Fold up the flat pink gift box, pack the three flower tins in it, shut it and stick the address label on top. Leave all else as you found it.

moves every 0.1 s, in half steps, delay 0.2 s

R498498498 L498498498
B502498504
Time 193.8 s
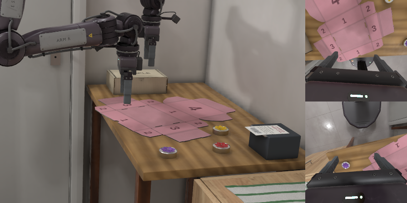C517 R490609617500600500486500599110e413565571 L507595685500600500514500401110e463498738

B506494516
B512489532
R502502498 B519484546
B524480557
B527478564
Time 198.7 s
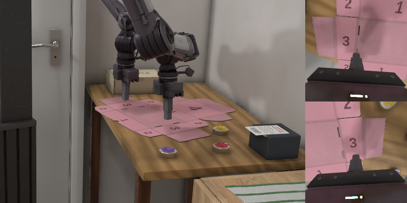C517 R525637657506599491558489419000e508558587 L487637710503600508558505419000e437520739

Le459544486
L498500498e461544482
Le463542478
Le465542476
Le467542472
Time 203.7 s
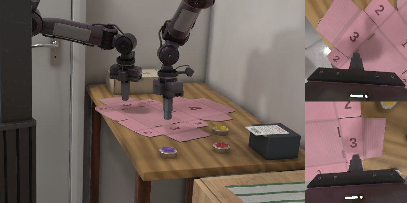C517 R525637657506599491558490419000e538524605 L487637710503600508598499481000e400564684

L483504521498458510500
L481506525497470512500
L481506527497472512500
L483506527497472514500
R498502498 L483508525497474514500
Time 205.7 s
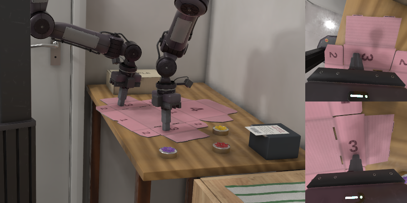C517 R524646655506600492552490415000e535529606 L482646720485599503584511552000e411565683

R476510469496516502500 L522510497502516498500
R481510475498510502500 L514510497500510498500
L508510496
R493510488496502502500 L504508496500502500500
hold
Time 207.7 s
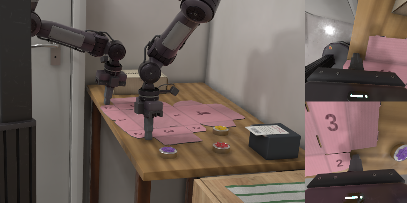C517 R510647633504599491542490410000e538531589 L468647724487599505590510542000e399565681

R488500507506502502500 L505500484506500504500
R485500511 L507500480504502502500
R492500510502500502500 L505500482502502502500
R494494508504500502500 L503492488508502504500
R494484508506500502500 L502484490514502505500
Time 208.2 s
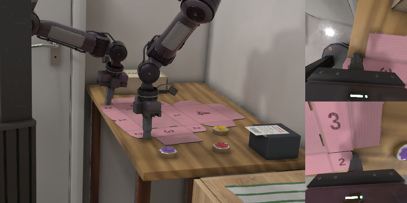C517 R509647634503600493542492409000e538531589 L469647722485598509590510542000e398564683

R494476510506500502500 L505476488522504509500
R493472512508500504500 L505472484527504513500
R493472516512500505500 L507470482527504513500
R493472518514500507500 L507470480525504511500
R491474520516500507500 L509472478518504507500
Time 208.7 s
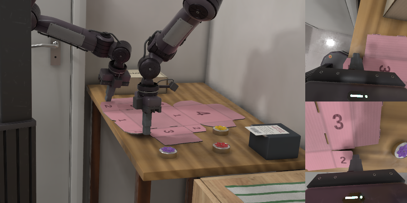C517 R508642635501600496542496409000e540529586 L469641721476593529590511542000e397562695

R489476521516500507500 L509476476510502504500
R489478523516500507500 L509478476502500500500
R489482521514500507500 L509484478492500496500
R498492502 L502496496480500491500
R507504482498500500500 L491508516473498487500
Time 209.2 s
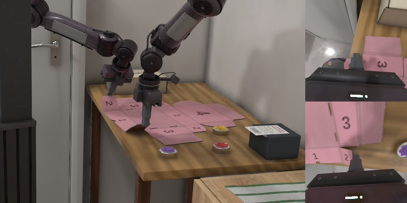C517 R507636638496600507542508410000e542525580 L471634717471587541590510542000e401559704

R512518469490500496500 L482522531471496487500
R509530472490500494500 L483534527473496487500
R507538482492500496500 L489540517475496487500
R502536492494500498500 L496538508477498489500
R500526500496500498500 L500530500478498491500
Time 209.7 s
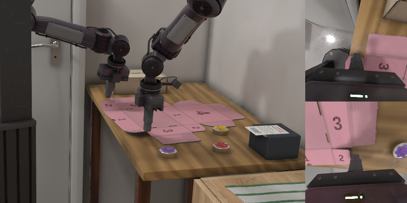C517 R509641633498600503542504409000e542526578 L468640723481597517590511542000e395563689

R498516502496500498500 L500518496484498491500
R498508502 L500508496492498494500
hold
L498498498500500500500
hold
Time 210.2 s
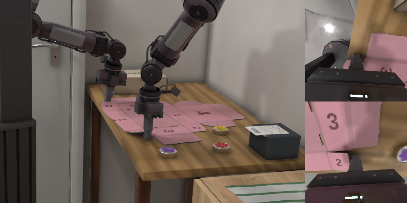C517 R509646633500600500542500409000e539530582 L468646723488599502590510542000e400565677

R498500500
R496500510506502502500 L502500498496500498500
R491496518512502505500e504494496 L506498494494500498500
R491482520514500507500 L509480488492500496500
R491466520516500507500 L509464482492500496500
R487460525516500507500 L509462474494500498500
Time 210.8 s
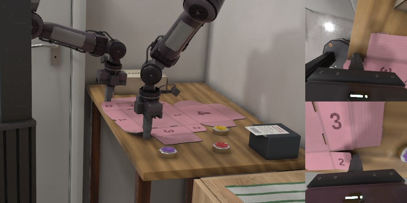C517 R508646635498600504541504409000e540529582 L469646722489599500590511541000e402565676

R485462527514500507500 L512464469494500498500
R482468533512500507500 L514470465
R482474537510500504500 L514476463
R480480539510500504500 L514482463502500500500
R480488539510500504500 L514488461502500502500
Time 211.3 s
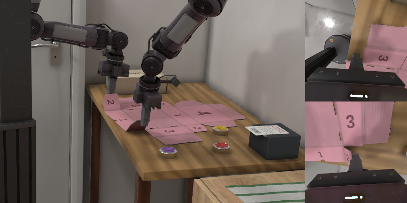C517 R505637642492598516540518410000e542525577 L472636716491599495591510541000e403566669

R480498539508500502500 L516496459502500502500
R480506537508500502500 L518502457
R480510539510500504500 L518510457
R480516539508500504500 L518516457
R480524537506500502500 L516524461
